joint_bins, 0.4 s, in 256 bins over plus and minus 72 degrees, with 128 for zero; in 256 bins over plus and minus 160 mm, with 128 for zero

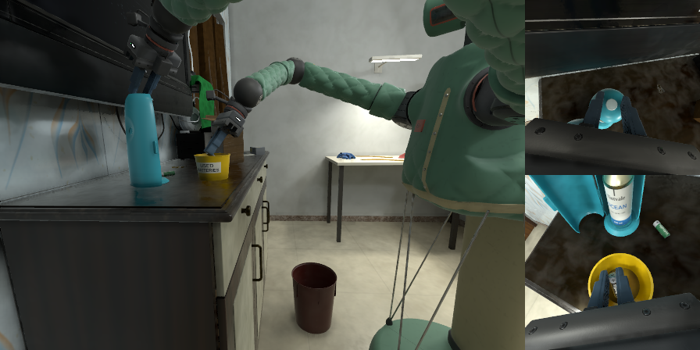R joints 116 20 -116 105 76 -44 -120, 810 132 1034, 50 36 -79, 59 -81 0, 13. L joints 106 44 -92 92 82 -59 -151, 964 192 1191, 63 -28 -72, -41 -91 0, 28. Torso joints 604. Base. Camera 598 786 1077, 9 -98 -17, -100 -9 -2

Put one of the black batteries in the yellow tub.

125 127 126 128 122 129 132 52 128 128 128 128 128 128 128 66 128 128 128 128
